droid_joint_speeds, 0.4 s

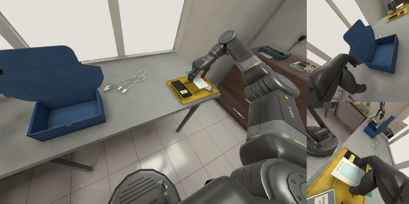R joints 98 63 -73 50 117 -104 -97, 513 -497 75, 0 0 -100, 1 100 0, 65, tips 15 5 125, 24 85 126, 6 85 125, -10 41 57, -22 41 52. L joints 93 86 -65 103 117 -58 -30, 504 362 164, 19 -18 -97, -70 67 -26, 65, tips 15 -7 124, 24 -87 125, 7 -87 125, -10 -41 67, -21 -39 60. Torso joints 141. Base. Head -24 40. Camera 185 -35 447, 53 -31 -79, -40 -91 9

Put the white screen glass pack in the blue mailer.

[-0.01, 0.24, 0.02, 1.10, 0.02, 0.78, 1.30, 0.48, 0.000, 0.000, 0.000, 0.000, 0.000, 0.000, 0.000, 0.000, 0.000, 0.000, 0.004, -0.003, 0.000, 0.000, 0.000, 0.00, 0.00, 0.00, 0.00, 0.00, 0.00, 0.00, 0.32, 0.000, 0.000, 0.000, 0.000, 0.000, 0.000, 0.000, 0.000, 0.000, 0.000, 0.000, 0.000, 0.000, 0.000, 0.000, -0.001, 0.000, 0.000, 0.000, 0.00, 0.00]
